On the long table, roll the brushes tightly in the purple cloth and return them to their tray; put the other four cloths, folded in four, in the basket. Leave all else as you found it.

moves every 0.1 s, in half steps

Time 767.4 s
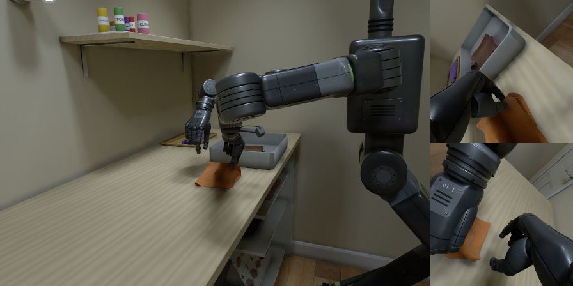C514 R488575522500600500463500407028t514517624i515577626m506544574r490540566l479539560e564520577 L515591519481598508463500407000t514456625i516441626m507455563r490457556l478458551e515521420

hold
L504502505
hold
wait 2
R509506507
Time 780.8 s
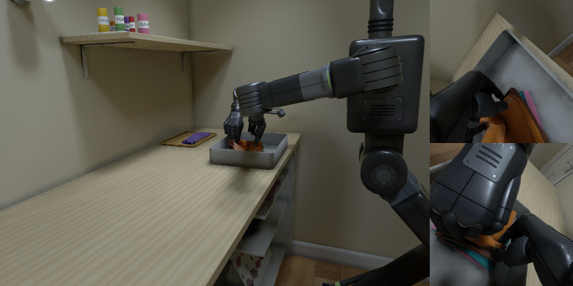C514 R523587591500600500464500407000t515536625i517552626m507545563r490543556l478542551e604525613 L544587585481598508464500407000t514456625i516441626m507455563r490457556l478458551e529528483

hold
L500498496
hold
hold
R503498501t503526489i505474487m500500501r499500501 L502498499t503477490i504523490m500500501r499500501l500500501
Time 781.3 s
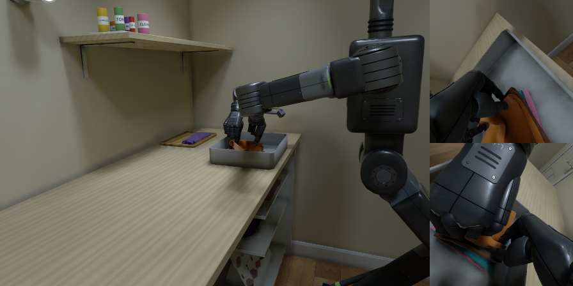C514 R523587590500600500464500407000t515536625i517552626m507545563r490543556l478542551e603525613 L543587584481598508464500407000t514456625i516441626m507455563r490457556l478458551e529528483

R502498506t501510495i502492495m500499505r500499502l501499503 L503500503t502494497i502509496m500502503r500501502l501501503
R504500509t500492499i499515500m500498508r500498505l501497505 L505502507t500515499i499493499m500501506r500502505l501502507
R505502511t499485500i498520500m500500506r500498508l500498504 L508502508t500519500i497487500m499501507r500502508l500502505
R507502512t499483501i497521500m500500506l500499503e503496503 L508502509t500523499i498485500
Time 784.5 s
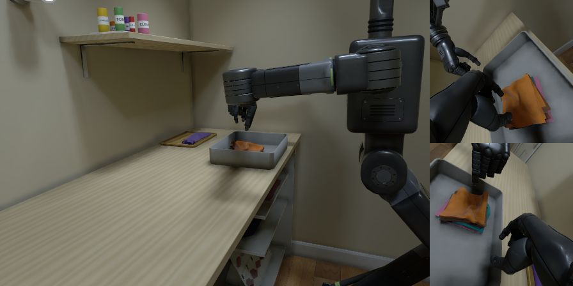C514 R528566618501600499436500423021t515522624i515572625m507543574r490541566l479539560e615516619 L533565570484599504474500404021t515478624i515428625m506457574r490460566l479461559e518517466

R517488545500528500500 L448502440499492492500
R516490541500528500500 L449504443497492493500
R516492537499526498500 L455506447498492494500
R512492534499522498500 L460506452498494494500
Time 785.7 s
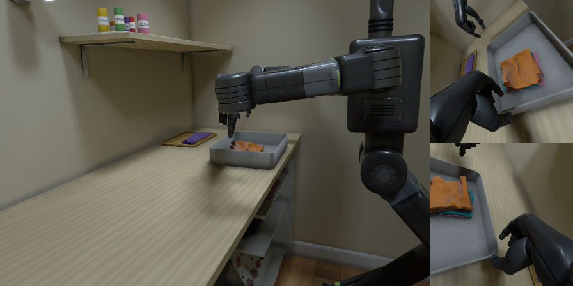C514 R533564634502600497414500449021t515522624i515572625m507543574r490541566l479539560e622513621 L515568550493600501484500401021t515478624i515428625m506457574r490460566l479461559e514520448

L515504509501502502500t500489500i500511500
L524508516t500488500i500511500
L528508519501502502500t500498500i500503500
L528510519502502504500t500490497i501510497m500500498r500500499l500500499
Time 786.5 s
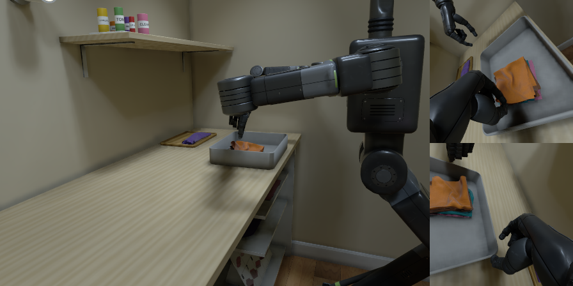C514 R533564634502600497414500449021t515522624i515572625m507543574r490541566l479539560e622513621 L525572558489599502481500402000t516459622i517448622m506456572r490460564l478461558e515522456

L536516528502502504500t500497500i500503500m500500499r500500499l501500500
L536520528502502504500t500503502i499497502m500500497r500500497l501499498
L535524526502502504500t500504502i499496502m500500501r500500501l500500501
L530528524r500500502
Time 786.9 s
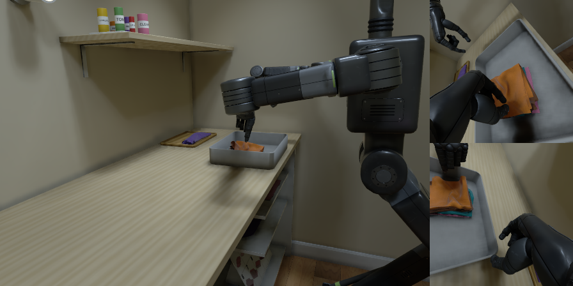C514 R533564634502600497414500449021t515522624i515572625m507543574r490541566l479539560e622513621 L532577565487599503479500402000t515463624i516444625m506456572r490460564l479461558e517524462

L525532522m500500502r500500502l500500502
L521532519m500500501r500500501l500500501
L518532516
L514532513
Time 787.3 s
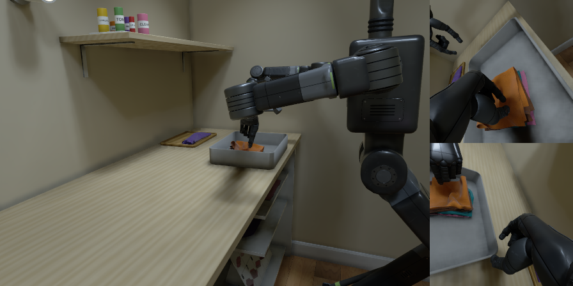C514 R533564634502600497414500449021t515522624i515572625m507543574r490541566l479539560e622513621 L536584568487599503479500402000t515465624i516442626m506457574r490460566l478461560e520528467

L511530510
L509530507l501500500
L506530504
L503522503
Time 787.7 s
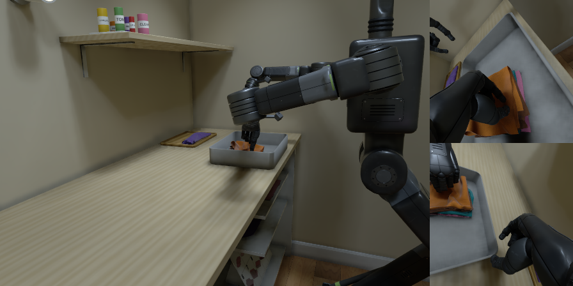C514 R533564634502600497414500449021t515522624i515572625m507543574r490541566l479539560e622513621 L537591571487599503479500402001t515465624i516442626m506457574r490460566l479461560e522532470

L502510499
hold
hold
hold
L503498501
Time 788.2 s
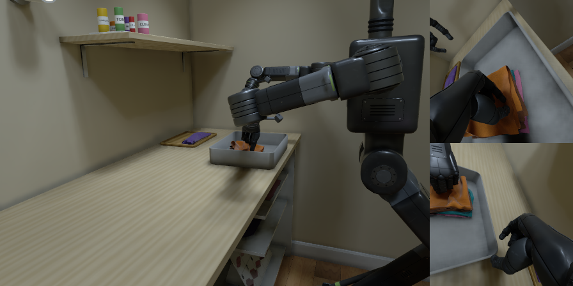C514 R533564634502600497414500449021t515522624i515572625m507543574r490541566l479539560e622513621 L537592571487599503479500402001t515465624i516442626m506457574r490460566l479461560e523533470

L506498504
L509498507
L509496507
L511496506
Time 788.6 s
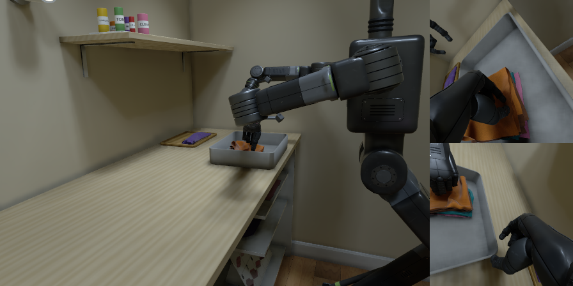C514 R533564634502600497414500449021t515522624i515572625m507543574r490541566l479539560e622513621 L539592573487599503479500402001t515465624i516442626m506457574r490460566l479461560e524533471

L511498506
L509498505
hold
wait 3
L502500499
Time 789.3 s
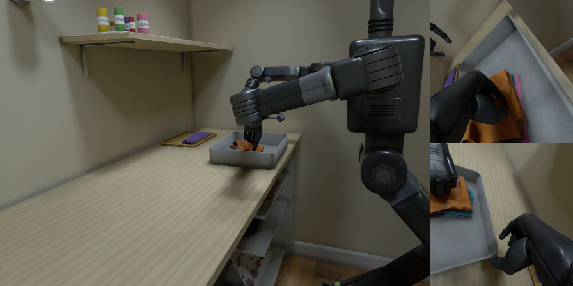C514 R533564634502600497414500449021t515522624i515572625m507543574r490541566l479539560e622513621 L540592574487599503479500402001t515465624i516442626m506457574r490460566l479461560e524533473

L504502500
L507504501
L508502503
L511500504i500499500e510514509
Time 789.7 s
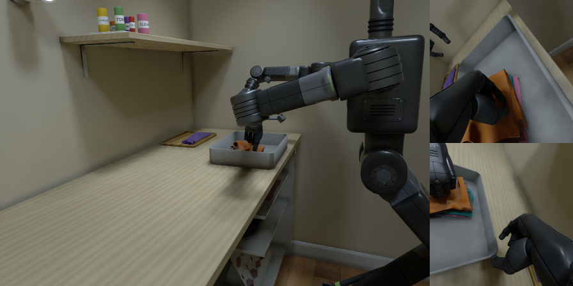C514 R533564634502600497414500449021t515522624i515572625m507543574r490541566l479539560e622513621 L541592574487599503479500402001t515465624i516442625m506457574r490460566l479461560e525534474

L511498506e511516510
L511498504t500499500e510514509
hold
L504498498
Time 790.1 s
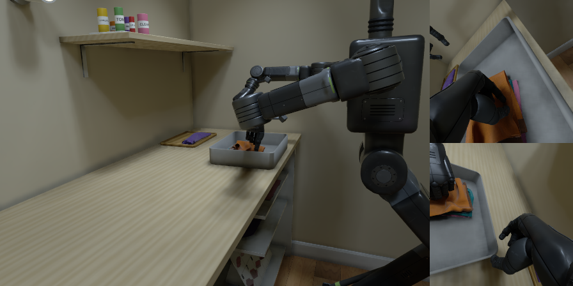C514 R533564634502600497414500449021t515522624i515572625m507543574r490541566l479539560e622513621 L542592576487599503479500402000t515465625i516442625m506456574r490460566l479461560e527536475

Li500498500
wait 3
Li499499501
L501496497t500504500i499495501
L501480497t499511499i498489500
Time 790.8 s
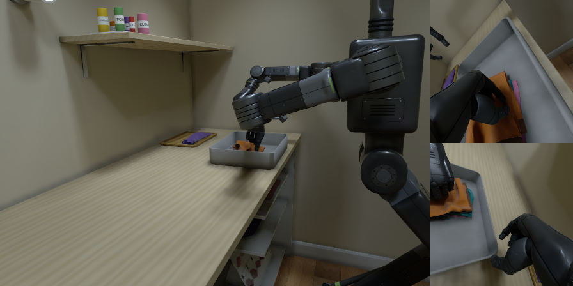C514 R533564634502600497414500449021t515522624i515572625m507543574r490541566l479539560e622513621 L543592576487599503479500402002t515465624i516441626m506456574r490460566l479461560e527536475

L499464498t500517499i499482500
L497454493t500512500i499487500
L494450487t500505501i500496500
L492448482
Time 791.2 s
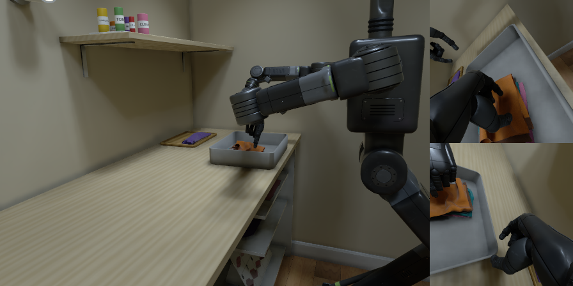C514 R533564634502600497414500449021t515522624i515572625m507543574r490541566l479539560e622513621 L542585575487599503479500402024t515480624i515425626m506456574r490460566l479461560e525532473

L489446479t500499500i500503500
L484444474
L483444470i500501500
L473448464
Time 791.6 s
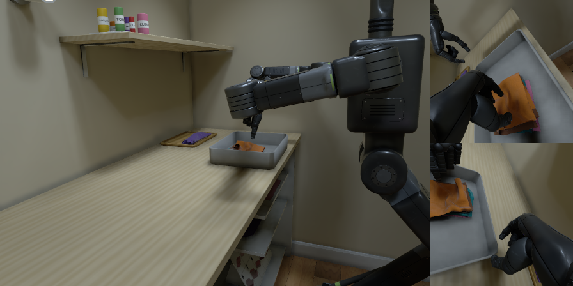C514 R533564634502600497414500449021t515522624i515572625m507543574r490541566l479539560e622513621 L538573569487599503479500402022t515479624i515427626m506457574r490460566l479461560e521527469

L466456458499498498500
L459468450498496496500e479478457
L455478447498494496500
L454482450498494496500
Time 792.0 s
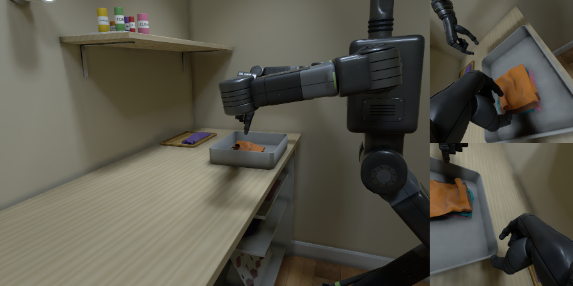C514 R533564634502600497414500449021t515522624i515572625m507543574r490541566l479539560e622513621 L530567560488599502482500402022t515479624i515427626m506457574r490460566l479461560e516523460

L457484451500494496500
L459486455500494496500
L460488454498494496500
L465488459498496496500
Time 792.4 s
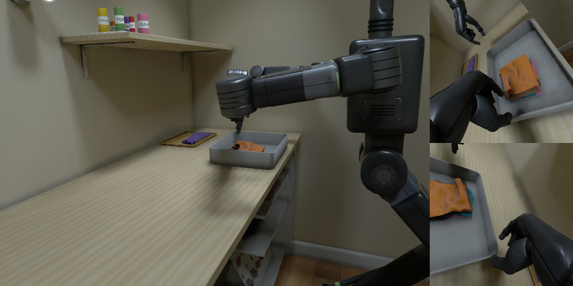C514 R533564634502600497414500449021t515522624i515572625m507543574r490541566l479539560e622513621 L522564552491600502486500401022t515479624i515427626m506457574r490460566l479461560e514523450

L466490462499496498500
L467490464499496498500
L471490469499496498500
L484492479
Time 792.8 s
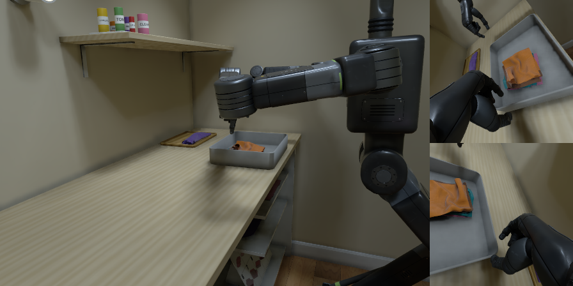C514 R533564634502600497414500449021t515522624i515572625m507543574r490541566l479539560e622513621 L515563544493600501489500401022t515479624i515427626m506457574r490460566l479461560e513522443

hold
L501498497
hold
hold
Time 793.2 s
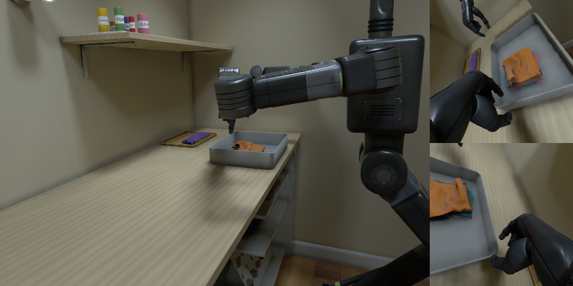C514 R533564634502600497414500449021t515522624i515572625m507543574r490541566l479539560e622513621 L515563544493600501489500401022t515479624i515427626m506457574r490460566l479461560e513522442

R507492497500502500500t500494500i500505500 L501494487500496500500t500505500i500495500
R514488496500506500500t500488500i500511500 L499490478501490497500t500511500i500490500
R518486497501508502500t500484500i500516500 L499488472501488497500t500515500i500485500
R519486498503508501500t500483500i500517500 L501488471501488497500t500517500i500483500e498488475
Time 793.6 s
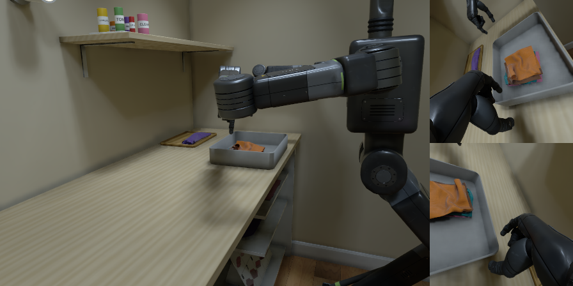C514 R536562634501600497412500452041t515508625i515586626m507543574r490541566l479539560e626513621 L515561540494600501495500400041t515491624i515414626m506457574r490460566l479461560e513522439

R519484498502508499500t500482500i500517500 L500486470500488500500t500518500i500483500
R519484498500508500500t500483499i500514499 L499486468500486500500t501517499i501485498
R521484498500508500500t500488498i500510498 L498486466499486498500t501512498i501490497
R523482499500510500500 L497484464501484497500
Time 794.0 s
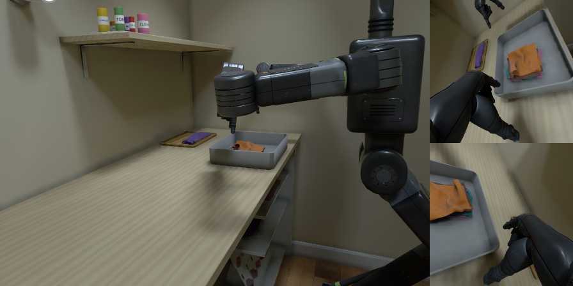C514 R540560635501600498410500457069t515489623i515604624m507543574r490541566l479539560e631512622 L514559534495600500505500400068t515511623i516399625m506457574r490460566l479461560e513519433

R525480498501510502500i500503499 L499484461501484497500
R525480498503510501500 L500484461501482497500
R525480498503510501500 L500484461499482498500
R525480498500512500500 L498482460499482498500
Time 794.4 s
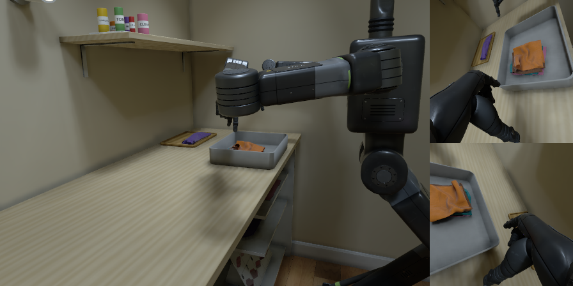C514 R545556635500600499407500464072t515488623i515606624m507543574r490541566l479539560e638510622 L514556527496600500517500402069t515512623i516399625m506457574r490460566l479461560e513518426

R526482500500512500500 L498482460501484497500
R525482498500510500500 L499482461501484497500
R523482499502510499500 L499484461499484498500
R523482499502510499500 L499484463499484498500
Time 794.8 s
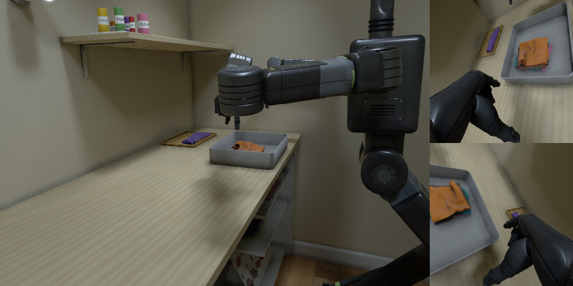C514 R549553635501600499404500472072t515488623i515606624m507543574r490541566l479539560e644509622 L514553519498600500529500404069t515512623i516399625m506457574r490460566l479461560e514517419

R521482498501510502500 L498486466501486497500
R521484498501508502500 L497486468501486497500
R519486498500508500500 L499488468499486498500
R519486498500508500500 L500488470500488500500
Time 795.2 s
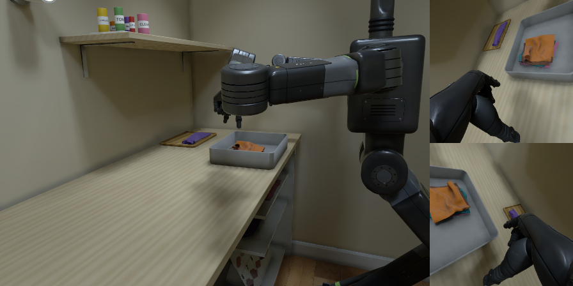C514 R553550635500600499403500478072t515488623i515606624m507543574r490541566l479539560e649509621 L513550513499600500538500408070t515512623i516399625m506457574r490460566l479461560e516516413

R517486499502508499500 L499488472500488500500
R516486497502506499500 L499488477499490498500
L500492485499494498500
hold
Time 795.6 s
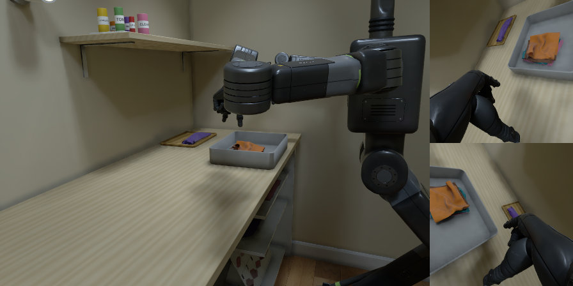C514 R556549635500600500402500481072t515488623i515606624m507543574r490541566l479539560e653508621 L513549509500600500543500410070t515512623i516399625m506457574r490460566l479461560e517515410

L501500497
hold
hold
hold
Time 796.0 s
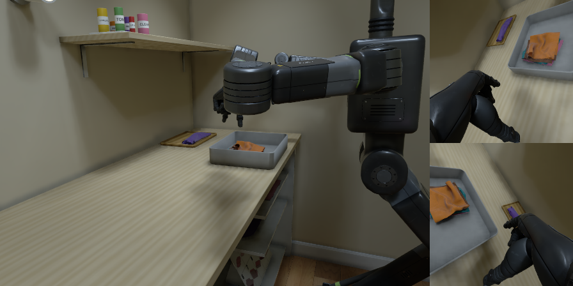C514 R556549635500600500402500481072t515488623i515606624m507543574r490541566l479539560e653508621 L513549509500600500543500410070t515512623i516399625m506457574r490460566l479461560e517515410

hold
hold
hold
hold
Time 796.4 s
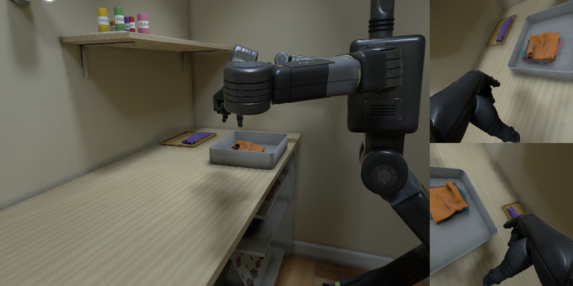C514 R556549635500600500402500481072t515488623i515606624m507543574r490541566l479539560e653508621 L513549509500600500543500410070t515512623i516399625m506457574r490460566l479461560e517515410

hold
hold
hold
hold
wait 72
done
